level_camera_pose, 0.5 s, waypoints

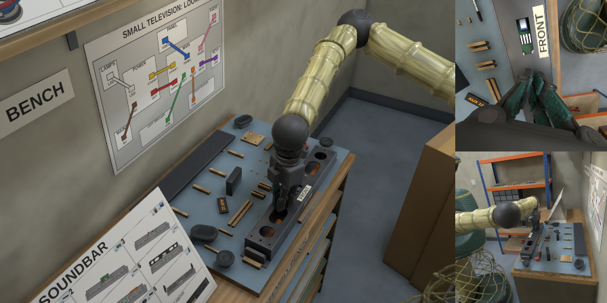R 145 809 797, 0 100 0, 51 0 -86, 8. Base. Camera 897, 0 62 78, 100 1 0
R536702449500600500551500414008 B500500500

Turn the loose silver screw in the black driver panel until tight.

R536702452501600500450500413000
